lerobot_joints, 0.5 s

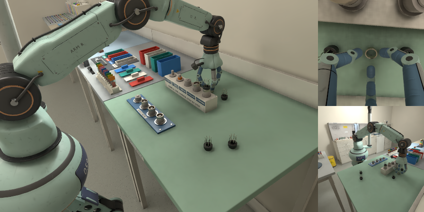R joints -20 56 52 -3 64 -60, 617 228 36, 0 0 -100, 15 99 0, 37, tips 0 -27 146, 23 13 147, -23 13 146. Torso joints 277. Base. Camera 259 -559 497, 13 83 -54, 97 -22 -11
{"j1.pos": -19.8, "j2.pos": 56.5, "j3.pos": 52.0, "j4.pos": -3.0, "j5.pos": 64.0, "j6.pos": -60.3, "grip.pos": 26, "thumb_x.pos": 0.0, "thumb_y.pos": -26.6, "thumb_z.pos": 146.4, "index_x.pos": 22.8, "index_y.pos": 13.1, "index_z.pos": 146.9, "middle_x.pos": -23.1, "middle_y.pos": 13.0, "middle_z.pos": 146.2, "t1.pos": 277.4, "forward.pos": 0.0, "left.pos": 0.0, "turn_left.pos": 0.0}

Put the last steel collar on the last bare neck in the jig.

{"j1.pos": -19.7, "j2.pos": 59.0, "j3.pos": 51.0, "j4.pos": -3.0, "j5.pos": 62.5, "j6.pos": -60.3, "grip.pos": 26, "thumb_x.pos": 0.0, "thumb_y.pos": -26.7, "thumb_z.pos": 146.4, "index_x.pos": 22.6, "index_y.pos": 13.2, "index_z.pos": 147.1, "middle_x.pos": -22.2, "middle_y.pos": 12.4, "middle_z.pos": 146.1, "t1.pos": 277.4, "forward.pos": 0.0, "left.pos": 0.0, "turn_left.pos": 0.0}
